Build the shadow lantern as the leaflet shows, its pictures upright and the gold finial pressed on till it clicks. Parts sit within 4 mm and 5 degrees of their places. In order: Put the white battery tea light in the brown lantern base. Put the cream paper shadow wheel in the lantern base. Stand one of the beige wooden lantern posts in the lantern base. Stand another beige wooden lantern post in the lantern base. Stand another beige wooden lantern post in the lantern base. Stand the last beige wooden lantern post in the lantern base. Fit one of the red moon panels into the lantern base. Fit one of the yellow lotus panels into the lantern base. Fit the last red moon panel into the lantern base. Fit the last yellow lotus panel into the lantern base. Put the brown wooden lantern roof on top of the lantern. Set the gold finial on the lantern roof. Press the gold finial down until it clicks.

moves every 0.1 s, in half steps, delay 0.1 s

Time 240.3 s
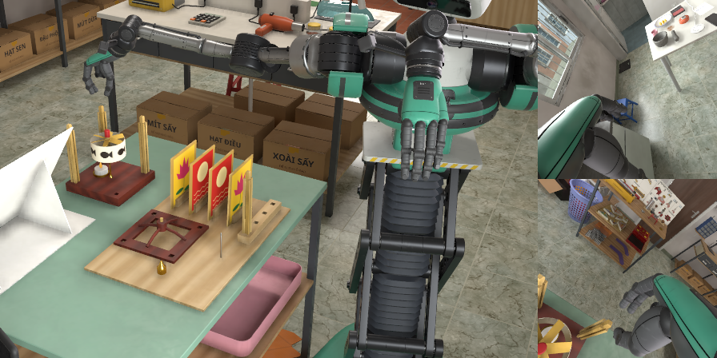C530 R391695716499600501408499540029t515525624i524569626m506569626r490540566l479539560e497656692 L568637524500600500511500599096t515512623i521394624m504394625r487393622l472396602e655605567

B462524500
B463524500
B470519500
B482511500
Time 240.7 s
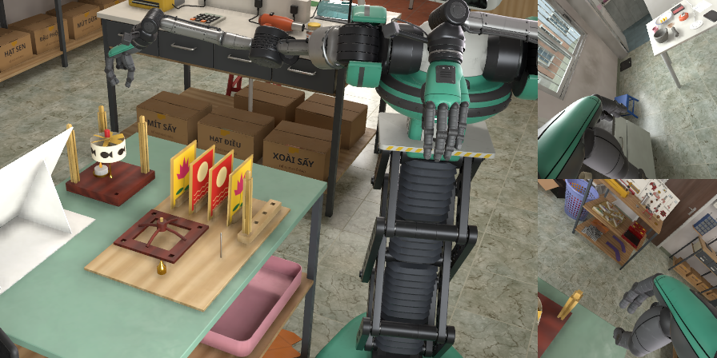C530 R404694733498600500408498540029t515525624i524569626m506569626r490540566l479539560e508656705 L582636541499600499511501599096t515512623i521394624m504394625r487393622l472396602e665605580

B490505500
B484504500
B469507500
B456511500
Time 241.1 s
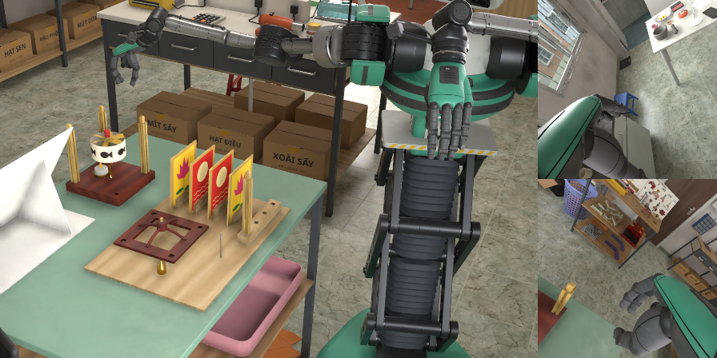C530 R405695735499600502408498540029t515525624i524569626m506569626r490540566l479539560e512656712 L583638542500600501511499599096t515512623i521394624m504394625r487393622l472396602e669605586

B452512499
B456511499
B469508500
hold
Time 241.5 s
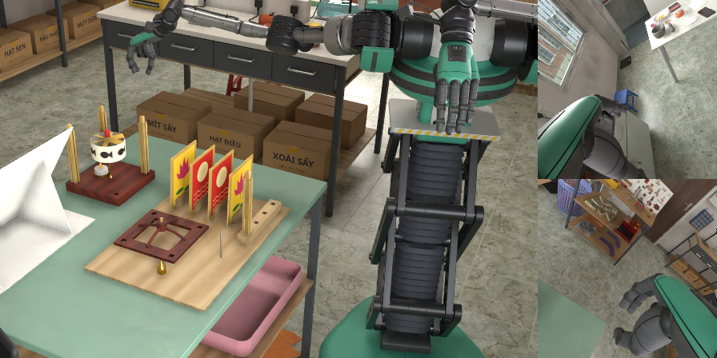C530 R414695759498600500408499540029t515525624i524569626m506569626r490540566l479539560e518656729 L592635566499600499511502599096t515512623i521394624m504394625r487393622l472396602e675605604

hold
hold
hold
hold
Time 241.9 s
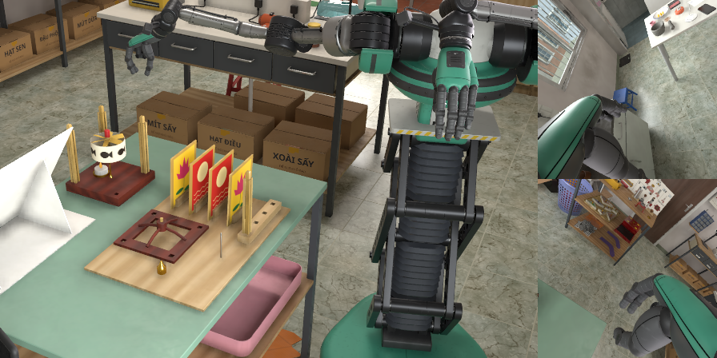C530 R412695755499600501408498540029t515525624i524569626m506569626r490540566l479539560e519656732 L590638562500600501511500599096t515512623i521394624m504394625r487393622l472396602e677605607

hold
hold
hold
hold
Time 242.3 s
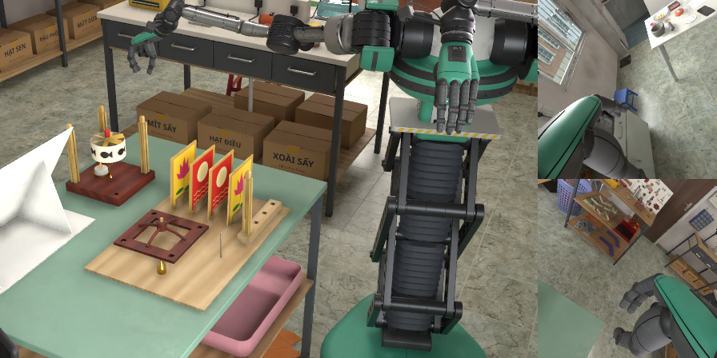C530 R414695758499600501408499540029t515525624i524569626m506569626r490540566l479539560e519656733 L591636566500600499511501599096t515512623i521394624m504394625r487393622l472396602e677605607

hold
hold
Re505490507
R500498502e505472515
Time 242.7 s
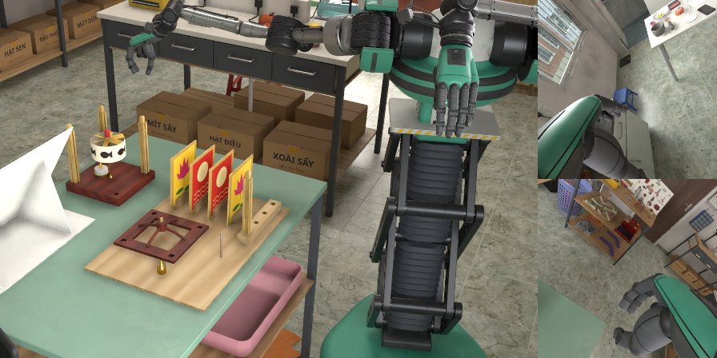C530 R413695757499600501408499540029t515525624i524569626m506569626r490540566l479539560e519656732 L591637564500600500511500599096t515512623i521394624m504394625r487393622l472396602e677605607

Re508456521
Re505450519
Re503448516
R500498500e502446510 Le502502500
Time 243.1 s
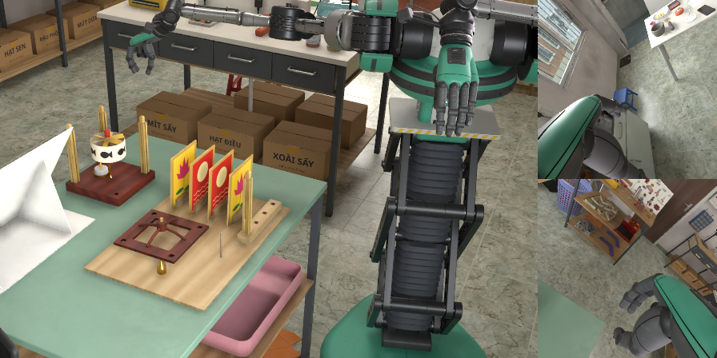C530 R413695757499600501408499540029t515525624i524569626m506569626r490540566l479539560e520648736 L591637564500600500511500599096t515512623i521394624m504394625r487393622l472396602e677605607

Re501444504
Re496448499
R500498498e497454494
Re492452489
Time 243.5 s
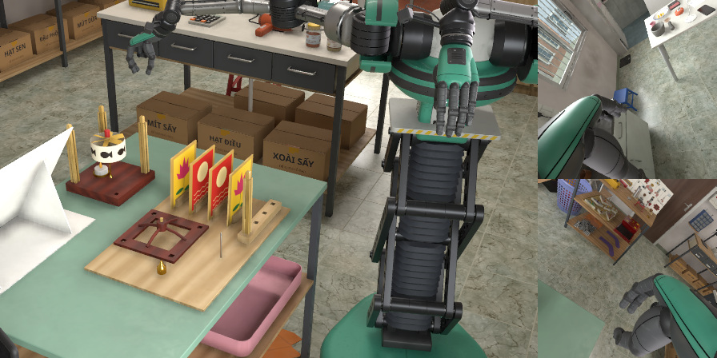C530 R413695757499600501408499540029t515525624i524569626m506569626r490540566l479539560e520638737 L591637564500600500511500599096t515512623i521394624m504394625r487393622l472396602e677605607

Re487452484
Re489456482
R504498489500496500500t500497500i500503499m500502499e496460487
R513498467500490500500e508460501
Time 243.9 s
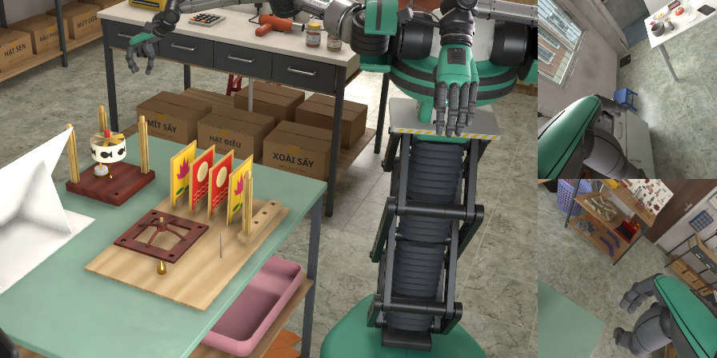C530 R413695757499600501408499540029t515525624i524569626m506569626r490540566l479539560e518628734 L591637564500600500511500599096t515512623i521394624m504394625r487393622l472396602e677605607

R523498440500482500500i500502500e524454510
R532496414498476500500m500501500e529448514
R540496396500472500500
R542496388500468500500
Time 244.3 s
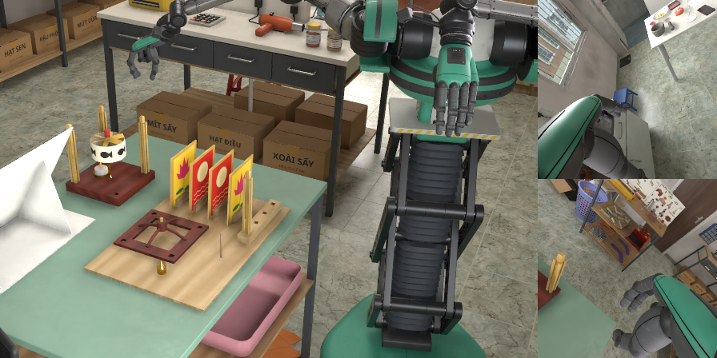C530 R418695744499600501404498528034t515522624i524571626m506571625r490540566l479539560e521619735 L591637564500600500511500599096t515512623i521394624m504394625r487393622l472396602e677605607

R542498388500468500500
R541498390498468498500
R543498392498468498500
R545496391500468498500
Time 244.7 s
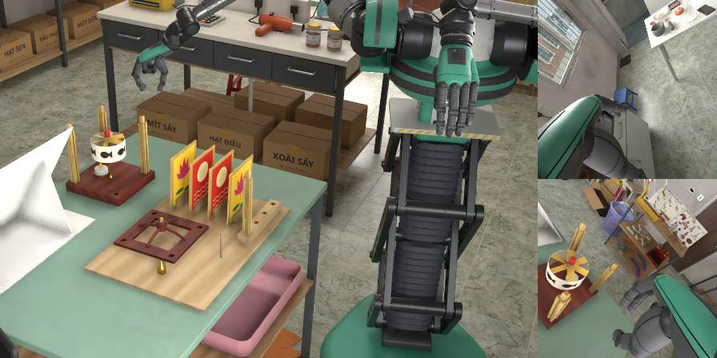C530 R426695721499600501400499506034t515522624i524571626m506571625r490540566l479539560e525609734 L591637564500600500511500599096t515512623i521394624m504394625r487393622l472396602e677605607

R547498391500468500500
R549498393500468500500
R552498394498468498500
R554498396498468498500
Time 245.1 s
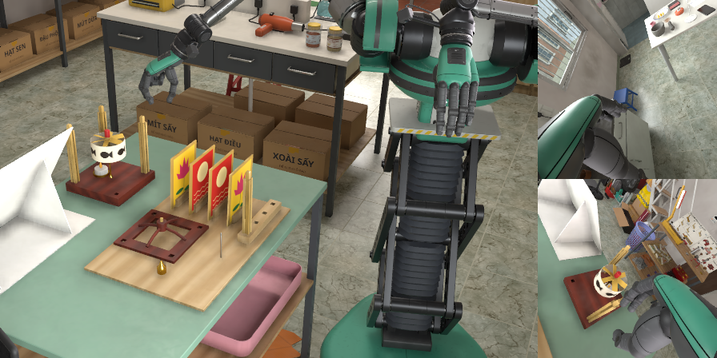C530 R436694700499600501401499484034t515522624i524571626m506571625r490540566l479539560e527603732 L591637564500600500511500599096t515512623i521394624m504394625r487393622l472396602e677605607

R556498398500468500500
R558498399500468500500
R561500401500468498500
R563500403500468498500e495502497
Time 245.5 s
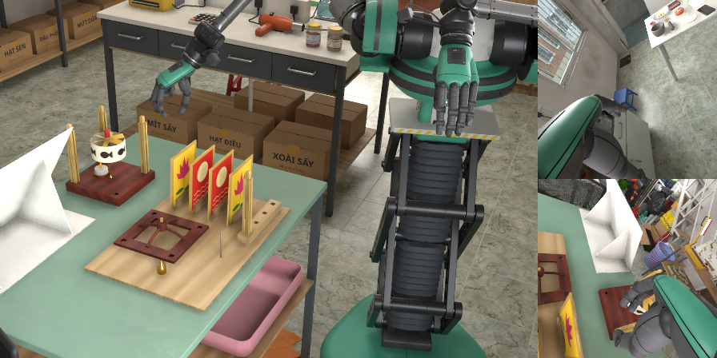C530 R447694679499600501407499462034t515522624i524571626m506571625r490540566l479539560e528600730 L591637564500600500511500599096t515512623i521394624m504394625r487393622l472396602e677605607

R568500406500468498500e494508501
R570498407498468498500
R572498409498468500500
R575500411500470500500
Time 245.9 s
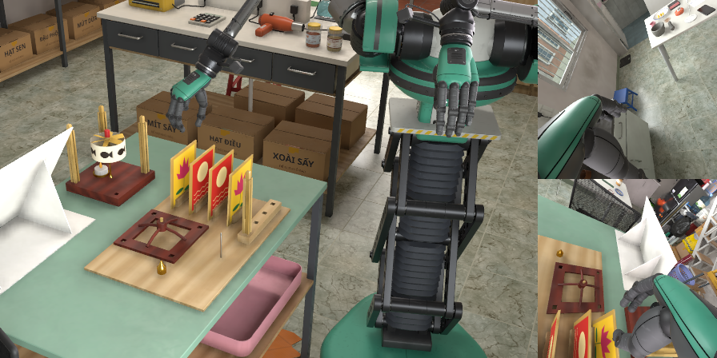C530 R461694659499600500418500442034t515522624i524571626m506571625r490540566l479539560e526600729 L591637564500600500511500599096t515512623i521394624m504394625r487393622l472396602e677605607

R577500412500470498500
R577500414500468498500
R577500414500468500500
R577500414500468500500
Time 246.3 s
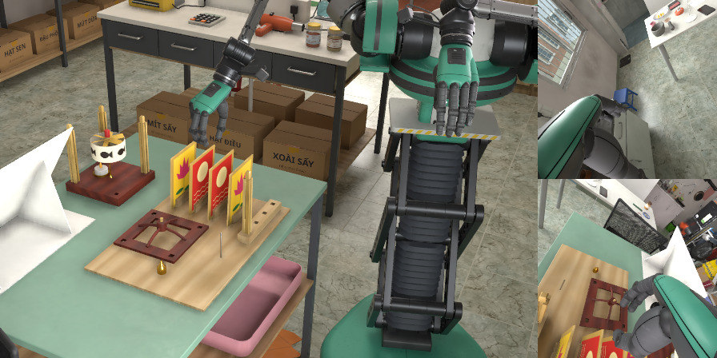C530 R476694641499600500433500426034t515522624i524571626m506571625r490540566l479539560e523601726 L591637564500600500511500599096t515512623i521394624m504394625r487393622l472396602e677605607

R577500414500470498500
R576504417500470498500
R564516431498476500500
R538532459498486500500
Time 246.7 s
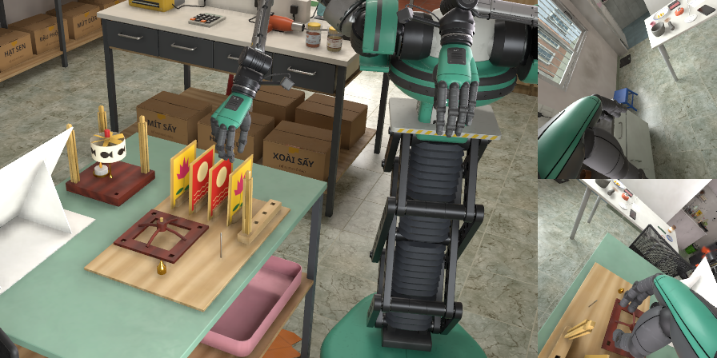C530 R491694624500600501450501413034t515522624i524571626m506571625r490540566l479539560e516605720 L591637564500600500511500599096t515512623i521394624m504394625r487393622l472396602e677605607

R516536485
R502522498500498498500
hold
R500498502
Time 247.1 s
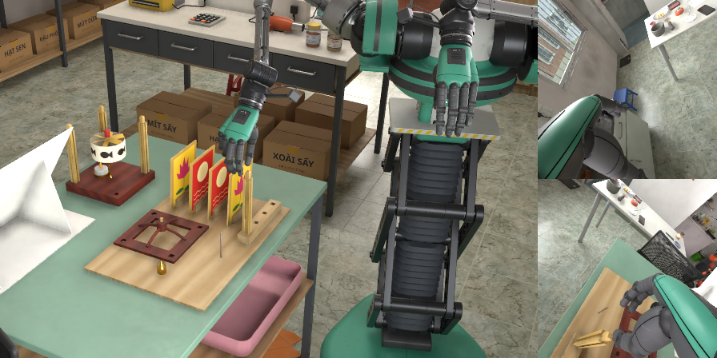C530 R494700620500600500454500411034t515522624i524571626m506571625r490540566l479539560e511609716 L591637564500600500511500599096t515512623i521394624m504394625r487393622l472396602e677605607

hold
R503492504
R506478509500498502500
R513478518500496502500
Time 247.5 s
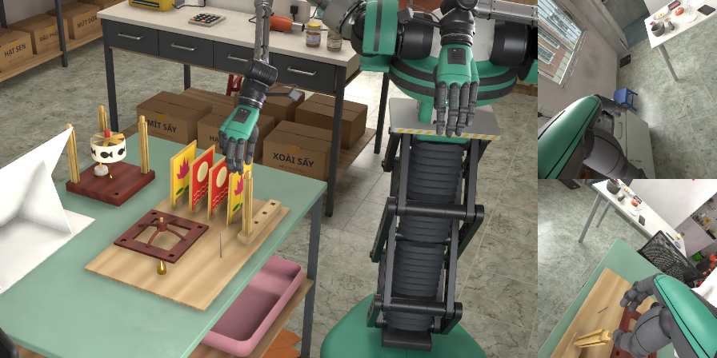C530 R495699621500600500454500411034t515522624i524571626m506571625r490540566l479539560e512609716 L591637564500600500511500599096t515512623i521394624m504394625r487393622l472396602e677605607

R521500527500494500500
R521518527
R513516516
R503506504500498500500
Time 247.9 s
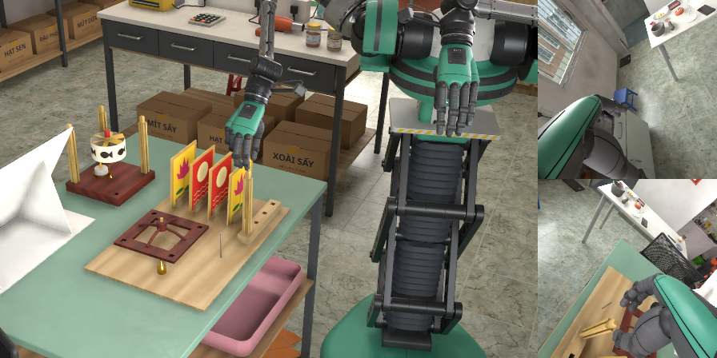C530 R498699626500600500457500410034t515522624i524571626m506571625r490540566l479539560e515606720 L591637564500600500511500599096t515512623i521394624m504394625r487393622l472396602e677605607

hold
hold
R500516500
R500532500t500502500i500496499m500498500
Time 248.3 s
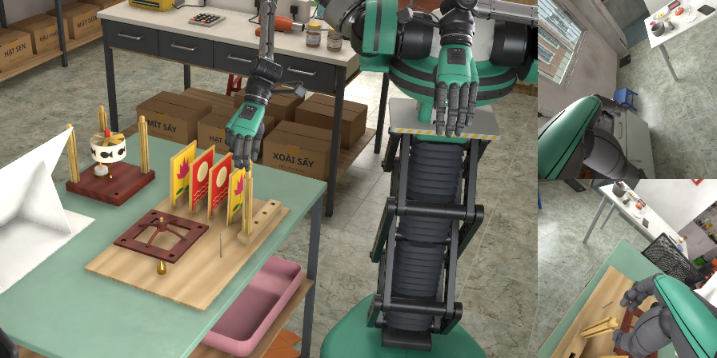C530 R498700626500600500457500410034t515522624i524571626m506571625r490540566l479539560e515606720 L591637564500600500511500599096t515512623i521394624m504394625r487393622l472396602e677605607

R500540500t500501500i500498499m500499500
R498540498t500506499i500496499m500498499r500500499l500500499
R498540498t500503500i500499500m500498500r500500501l501500500
R500538500t500502500i500500501m500499500r499500500
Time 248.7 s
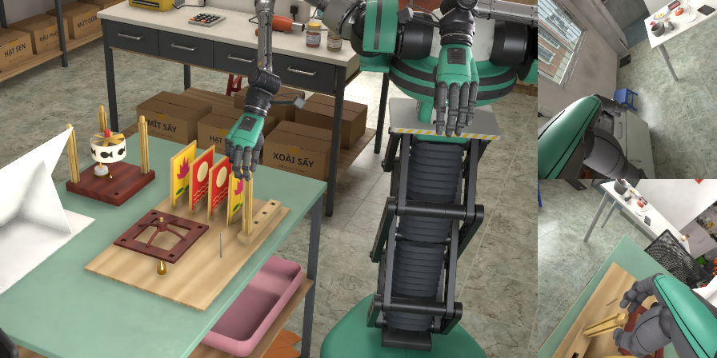C530 R498708625500600500457500410028t515525624i524568625m506569625r490540565l478539559e512611718 L591637564500600500511500599096t515512623i521394624m504394625r487393622l472396602e677605607

R502532502t500499501r500500501l500500501
R502524500t500500501
R500512500t500505499i500497499m500497499r500500498l500500498
Rt500501500i500498500m500500501r500500499l501500500
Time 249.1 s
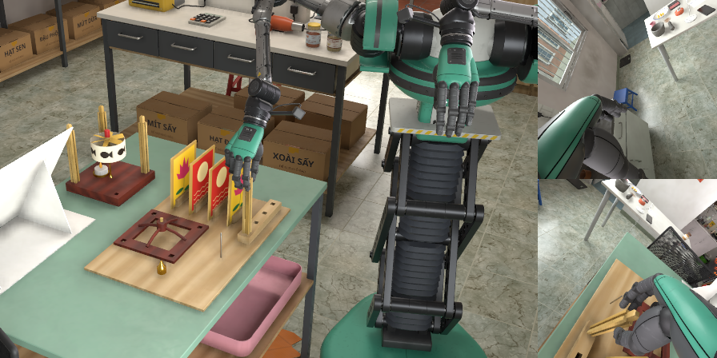C530 R498714625500600500457500410027t515526624i524568626m506568625r490540566l478539560e509616717 L591637564500600500511500599096t515512623i521394624m504394625r487393622l472396602e677605607

Ri500499500m500499501r500501500
Rt500500501i500499501m500499501r500500501l500500501
Rt500503500i500495500m500495500
Rt500504500i500494500m500494500
Rt500505500i500493500m500494500
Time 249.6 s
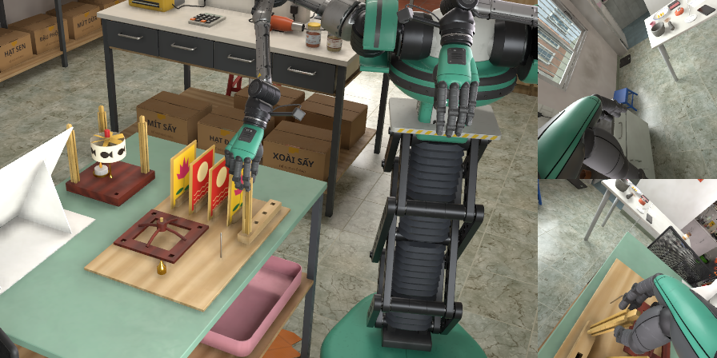C530 R498714625500600500457500410022t515528624i524565626m506566626r490540566l479539560e509616717 L591637564500600500511500599096t515512623i521394624m504394625r487393622l472396602e677605607

Ri500494500m500494500
Rt500499500i500499500m500494500
Rt500504499i499497499m500498499
Rt501510497i499496498m500498498r500500498l500501498
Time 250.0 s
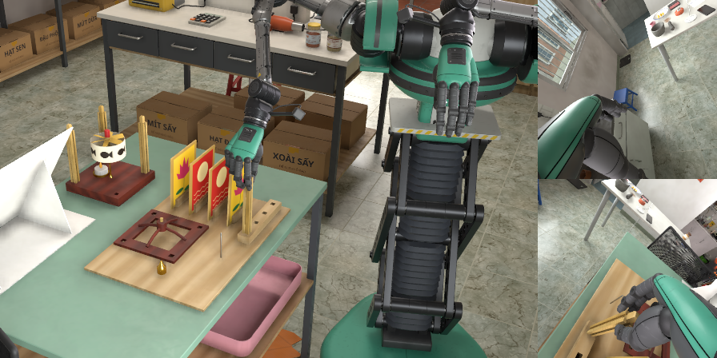C530 R498714625500600500457500410015t515529625i524560626m506560626r490540566l479539560e509616717 L591637564500600500511500599096t515512623i521394624m504394625r487393622l472396602e677605607

Rt501512497r500500497l501500497
Ri499495498m500497498l501501497
R500498500i499494498m500496498r500500497l501501497
R500492500r500500497
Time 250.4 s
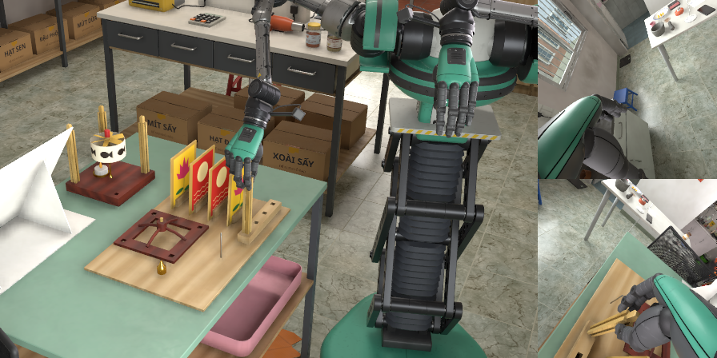C530 R498714626500600500457500410014t515531624i524560626m506560625r490540563l479539557e509616717 L591637564500600500511500599096t515512623i521394624m504394625r487393622l472396602e677605607

R500484500l500500498
R500468500r500500497l500500498
R500456500
R500456500r500501497l500501498
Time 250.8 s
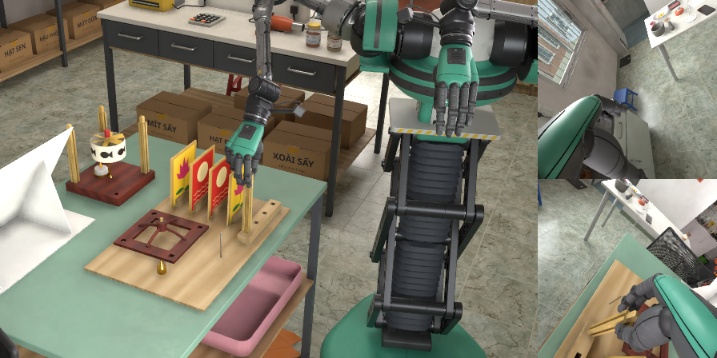C530 R498711625500600500457500410013t515531624i524560626m506560625r490540560l479540554e510614717 L591637564500600500511500599096t515512623i521394624m504394625r487393622l472396602e677605607

R502466502
R502482500
R500494500r500501498l500501498
hold
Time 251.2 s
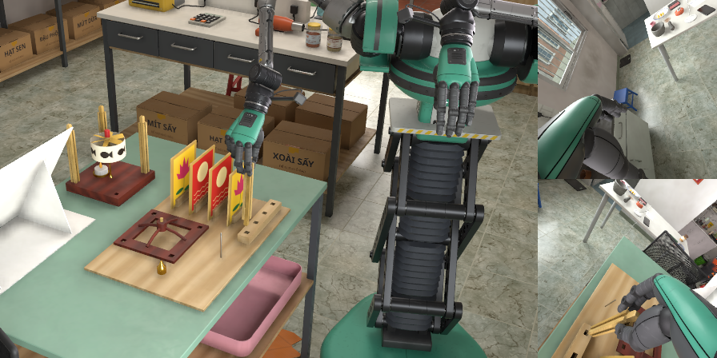C530 R498704626499600500457500410013t515531624i524560626m506560625r490541558l478541552e513609719 L591637564500600500511500599096t515512623i521394624m504394625r487393622l472396602e677605607

hold
Rm500496499r499502499
R500496500
R492476501500504500500
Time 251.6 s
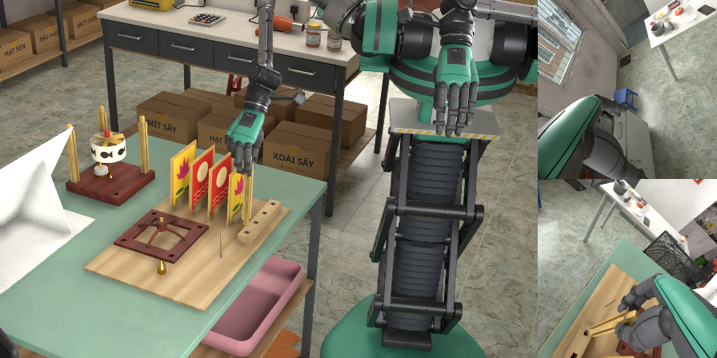C530 R498704625500600500457500410013t515531624i524560626m507560625r490542556l478542551e513609718 L591637564500600500511500599096t515512623i521394624m504394625r487393622l472396602e677605607

R478460504500508500500
R451466508500520500500
R425484510500532498500
R409498513500538498500
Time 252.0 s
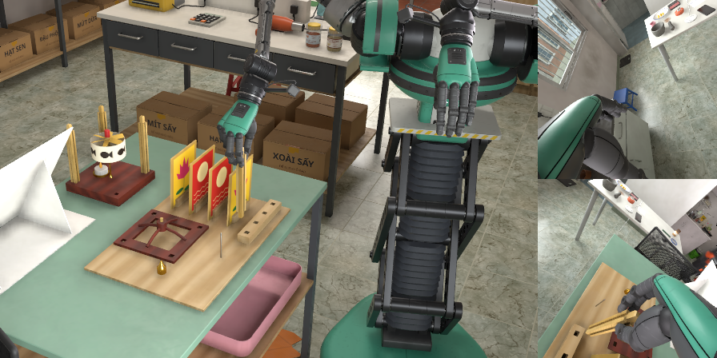C530 R491698627500600500449500414013t515531624i524560626m507560625r490543556l478542551e515605719 L591637564500600500511500599096t515512623i521394624m504394625r487393622l472396602e677605607

R407502511500540500500
R407504513500540500500
R409502513498540500500
R412502517498540500500
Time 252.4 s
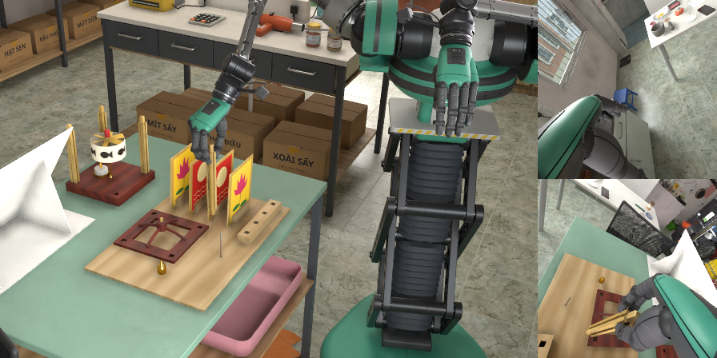C530 R472699629501600500427501432013t515531624i524560626m507560625r490543556l478542551e513608717 L591637564500600500511500599096t515512623i521394624m504394625r487393622l472396602e677605607

R412500519500540502500
R414502522500538502500
R415502526500538502500
R416502532500540500500
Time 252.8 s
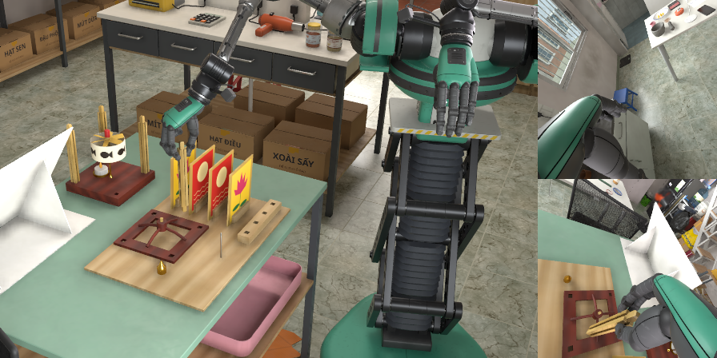C530 R455700633501600499411500454013t515531624i524560626m507560625r490543556l478542551e510611714 L591637564500600500511500599096t515512623i521394624m504394625r487393622l472396602e677605607

R419502536500540500500
R421502539500540502500
R424502543500540502500
R425502549500540500500
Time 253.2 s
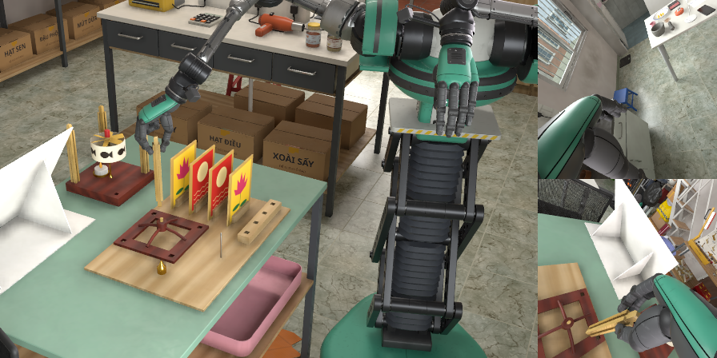C530 R438700641501600499402500481013t515531624i524560626m507560625r490543556l478542551e507614710 L591637564500600500511500599096t515512623i521394624m504394625r487393622l472396602e677605607

R426502553500538500500
R428502554500538500500
R428502558500540502500
R431502560500540502500
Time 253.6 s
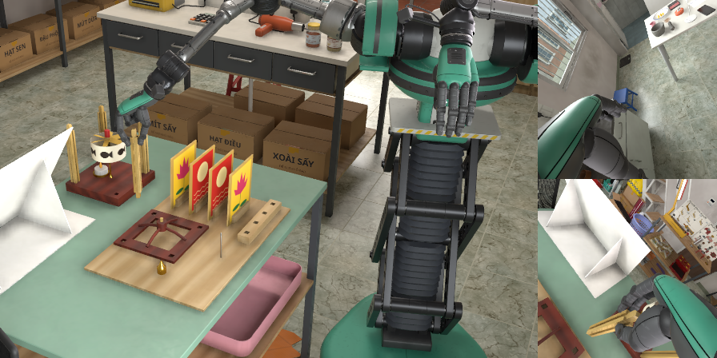C530 R423701652501600499400501508013t515531624i524560626m507560625r490543556l478542551e504618707 L591637564500600500511500599096t515512623i521394624m504394625r487393622l472396602e677605607

R431502560500538500500
R430506558500538500500
R434514555500538500500
R456528538500526502500
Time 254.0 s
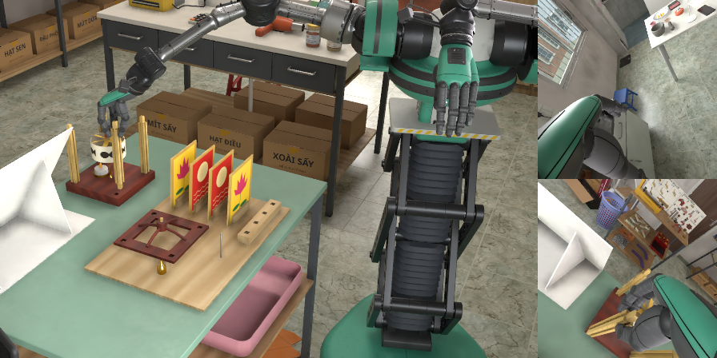C530 R409702664501600498406501535013t515531624i524560626m507560625r490543556l478542551e501624701 L591637564500600500511500599096t515512623i521394624m504394625r487393622l472396602e677605607

R479538518502512502500
R494528503
R500510500
hold
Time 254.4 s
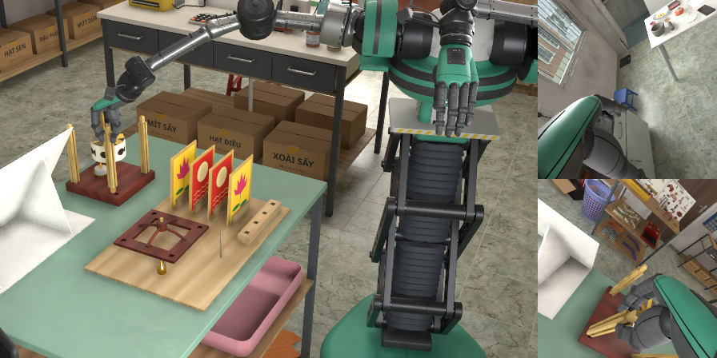C530 R404708668501600499410501543013t515531624i524560626m507560625r490543556l478542551e499631695 L591637564500600500511500599096t515512623i521394624m504394625r487393622l472396602e677605607

hold
R507506505502496502500
R511512508506494501500
R510512509
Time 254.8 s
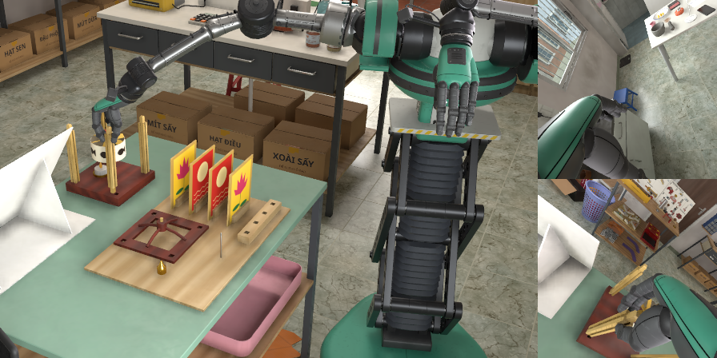C530 R405709668500600500409500541013t515531624i524560626m507560625r490543556l478542551e499631695 L591637564500600500511500599096t515512623i521394624m504394625r487393622l472396602e677605607

R505506503
R500506502
R500508500
hold
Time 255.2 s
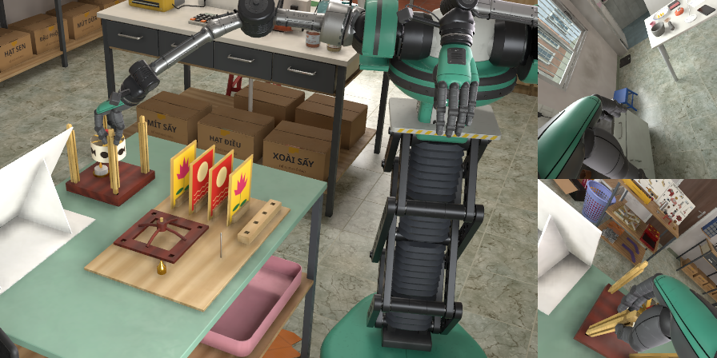C530 R406711669500600502409499540013t515531624i524560626m507560625r490543556l478542551e500630696 L591637564500600500511500599096t515512623i521394624m504394625r487393622l472396602e677605607

hold
Rt502510497m499496498
hold
R502500500
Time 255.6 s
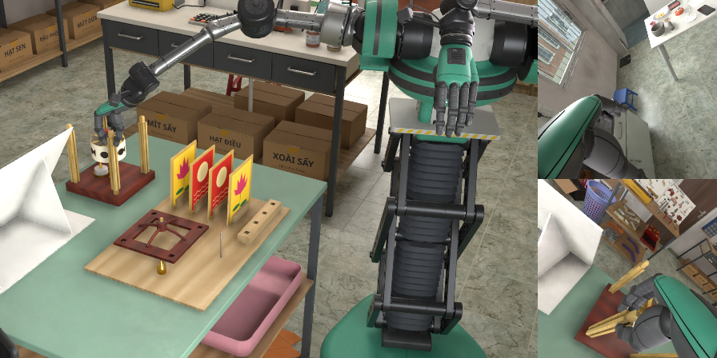C530 R406711669500600502409499540013t516531624i524560626m506560625r490543556l478542551e499631696 L591637564500600500511500599096t515512623i521394624m504394625r487393622l472396602e677605607

R502508500
R500514500
R500520500
R500518500
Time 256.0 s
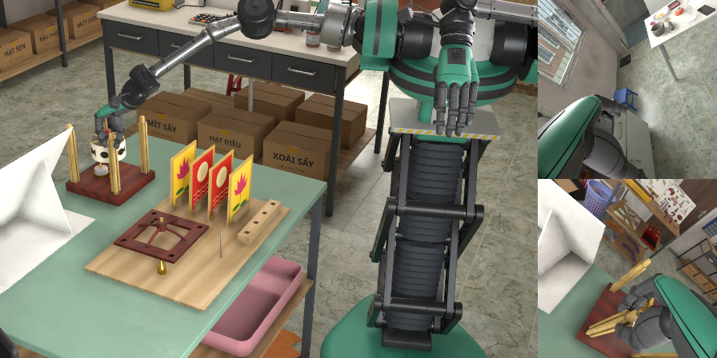C530 R406713669500600502409499541013t516531624i524560626m506559625r490543556l478542551e499631695 L591637564500600500511500599096t515512623i521394624m504394625r487393622l472396602e677605607

hold
R500502500
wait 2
R502500500t501507498i499496499m500498499
Rt500502500i500499500m500499500
Rt500499500i500501500m500501500
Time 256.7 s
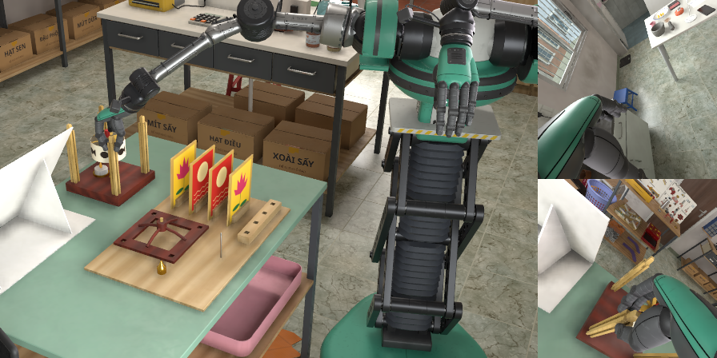C530 R406715669500600502409499540013t516531624i524560626m506559625r490543556l478542551e499633694 L591637564500600500511500599096t515512623i521394624m504394625r487393622l472396602e677605607

Rt500499500i500501500m500501500
Rt500498500i500502500m500502500
Rt500498500i500502500m500503500
Rt500495500i500507500m500507500r500499501l500499501
Rt500496500r500499502
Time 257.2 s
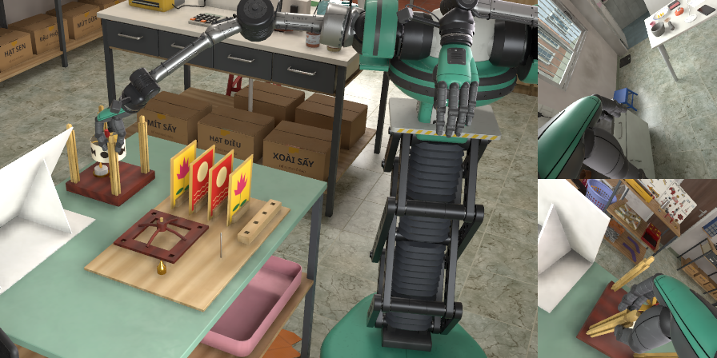C530 R406715669500600502409499540019t515528624i524563626m506563625r490543556l478542551e499632694 L591637564500600500511500599096t515512623i521394624m504394625r487393622l472396602e677605607

Rt500498500r500498506l501498505
Rr500499504l501499504
R500496500r501498504l501499506
R500484500r500499505
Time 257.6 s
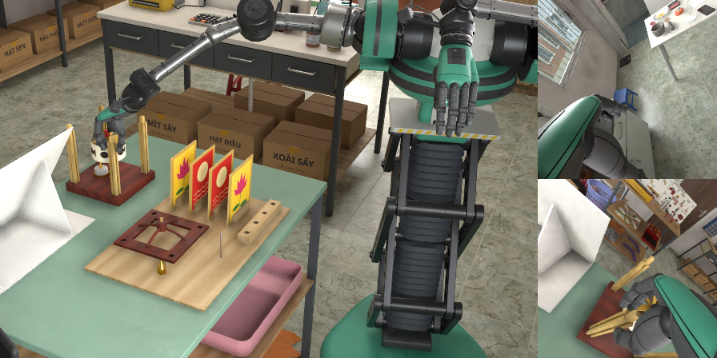C530 R406715669500600502409499540028t515525624i524569626m506568625r490541561l478540555e499632694 L591637564500600500511500599096t515512623i521394624m504394625r487393622l472396602e677605607

R500468502l500499504
R500444502l500500502
R504426501t500503500i500497500m500497500r500500502l500500501
R522422498t500504499i499496499m500498499r500500501e512460539
